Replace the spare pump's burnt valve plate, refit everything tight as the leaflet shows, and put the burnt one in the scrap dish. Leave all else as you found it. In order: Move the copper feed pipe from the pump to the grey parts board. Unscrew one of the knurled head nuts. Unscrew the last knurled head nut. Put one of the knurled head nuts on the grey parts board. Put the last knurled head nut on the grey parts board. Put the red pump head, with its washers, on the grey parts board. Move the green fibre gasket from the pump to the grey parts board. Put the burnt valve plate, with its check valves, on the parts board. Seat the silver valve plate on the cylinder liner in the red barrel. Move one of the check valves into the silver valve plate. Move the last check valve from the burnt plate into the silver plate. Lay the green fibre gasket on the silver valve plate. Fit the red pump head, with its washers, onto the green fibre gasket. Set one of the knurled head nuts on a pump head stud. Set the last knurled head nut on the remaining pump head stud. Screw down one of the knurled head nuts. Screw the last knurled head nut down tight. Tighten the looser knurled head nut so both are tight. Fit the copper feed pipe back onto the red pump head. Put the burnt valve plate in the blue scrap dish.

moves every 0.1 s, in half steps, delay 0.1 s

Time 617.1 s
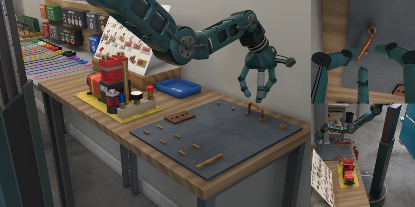C522 R579600504500600500406500466036t500482652i527515652m473515652e511547455

R501536502
R500536500499498503500
R500524500
R500516500
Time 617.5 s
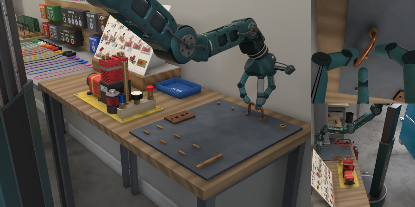C522 R579607504499600500406499465036t500482652i527515652m473515652e512546456

R500514500
R500508500
hold
hold
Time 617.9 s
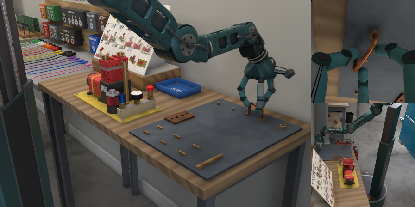C522 R579609504499600500406499465036t500482652i527515652m473515652e512546456

Rt500511499i491495500m508495501
Rt500514498i493496502m507496502
Rt500513497i493496502m507496502
Rt500509497i492495500m509495500
Rt500512494i490495499m509495499
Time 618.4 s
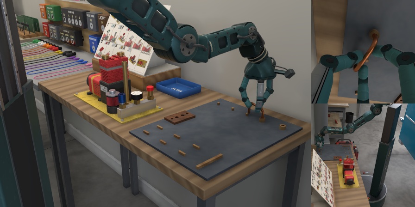C522 R579609504499600500406499465022t500492652i521512655m479512655e512546456

Rt500513494i489494498m511494498
Rt500513493i491495497
Ri492495497
R500500500t500512493i493495497m507495497
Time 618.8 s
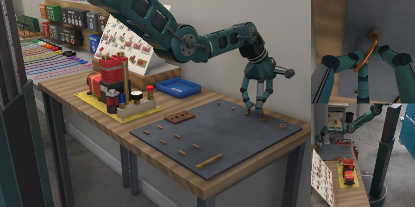C522 R579609504499600500406499465017t500493652i519511656m481511656e512546456

Ri494496498m507495497
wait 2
R500496500
R500492500
R500490500
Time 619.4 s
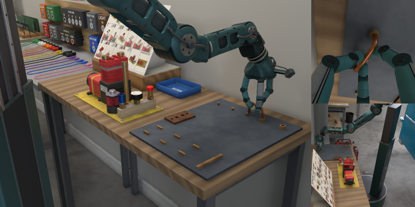C522 R579608504499600500406499465017t500493652i519511656m481511656e512546456

R500490500
R500490500
R500490500
R500486500
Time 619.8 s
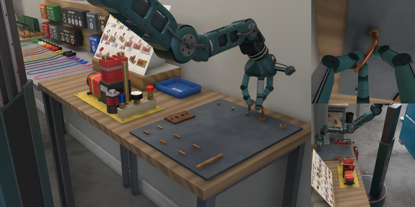C522 R579606504499600500406499465017t500493652i519511656m481511656e512546456

R499484498
R499480498
R500480500
R500486500
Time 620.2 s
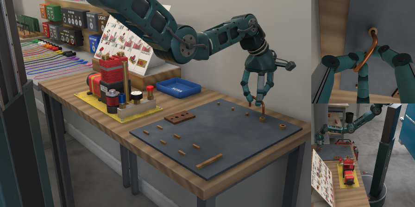C522 R579602504499600500406499465017t500493652i519511656m481511656e512546456

hold
hold
hold
R464480511500496500500
R426460523500494500500
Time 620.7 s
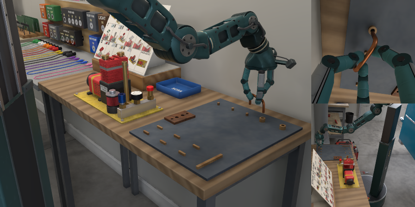C522 R578601504499600500407499465017t500493652i519511656m481511656e510548456

R408454529498494501500
R408454529499494503500
R411454530499492503500
R412454528499492503500
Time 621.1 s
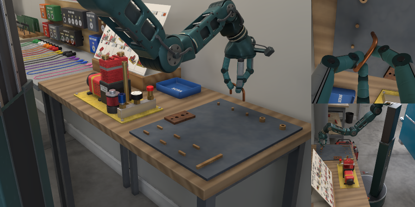C522 R559591511499600500408499460017t500493652i519511656m481511656e500553458

R412454528497492503500
R410454528497492503500
R408452529499494503500
R410454528499494503500
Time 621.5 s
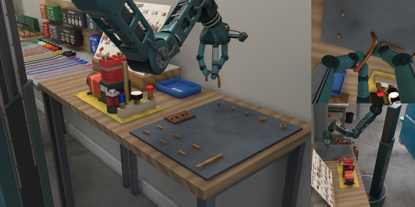C522 R540581517498600498411498455017t500493652i519511656m481511656e492554462

R413454530499492503500
R413454530499492503500
R412454528499494503500
R410454528499494503500
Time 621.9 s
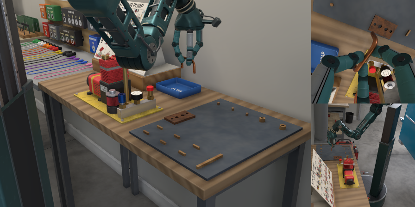C522 R520571523498600498413497450017t500493652i519511656m481511656e484552469

R410456528499492503500
R410460528499492503500
R408468529499492503500
R405478530496492501500
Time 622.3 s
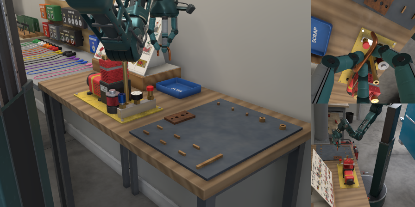C522 R501562530497600497416496445017t500493652i519511656m481511656e475548476

R403486531496492501500
R403492531499492503500
R403496531501492502500
R407498529499494503500
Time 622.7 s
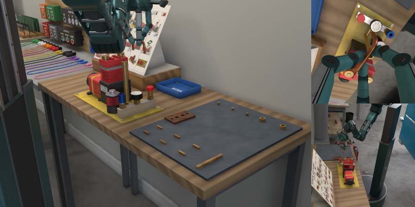C522 R479559537496600495420494440017t500493652i519511656m481511656e464544481

R431510522499496503500
R460524513501496502500
R485532505
R498532501
